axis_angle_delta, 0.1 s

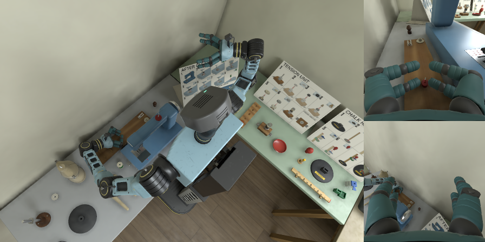R 304 -265 574, 78 56 -28, 61 -79 10, 112, tips 19 -66 131, 19 66 131, -19 66 131, -19 -66 131. L 436 146 44, -20 -92 -35, -98 21 0, 13, tips 19 15 109, 19 -15 109, -19 -15 109, -19 15 109. Base. Camera -2 308 1290, 18 -35 -92, -73 -68 12

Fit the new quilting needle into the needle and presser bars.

right position: 0.0 0.0 0.0; rotation: -0.64 -0.74 -0.22 0.1
left position: -0.2 -0.5 -0.3; gripper: 1.3; thumb: 0.0 0.0 0.1; index: 0.0 0.0 0.0; middle: 0.0 0.0 0.0; ring: 0.0 0.0 0.0
base: 0.0 0.0 0.0
